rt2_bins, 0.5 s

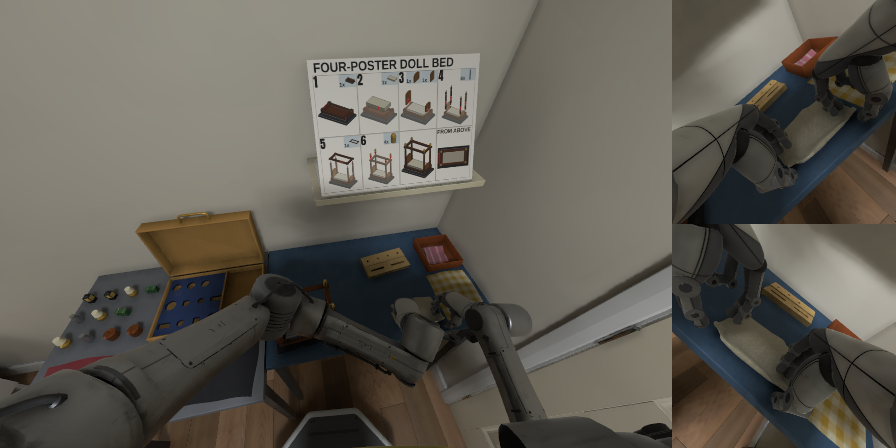R 427 -383 18, -2 6 -100, 95 31 0, 29, tips 15 28 134, 25 73 135, 7 74 136, -11 43 71. L 410 -251 42, -1 -6 -100, -100 9 0, 31, tips 15 -27 135, 25 -74 136, 7 -74 135, -11 -43 72. Base. Head -4 45. Camera 135 -9 784, 70 -5 -71, -7 -100 0

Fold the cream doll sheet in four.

0 128 128 128 128 128 128 182 128 128 128 128 128 128 128 128 128 128 128 128 128 126 116 127 129 130 179 128 128 128 128 128 128 128 128 128 128 128 128 128 128 128 128 128
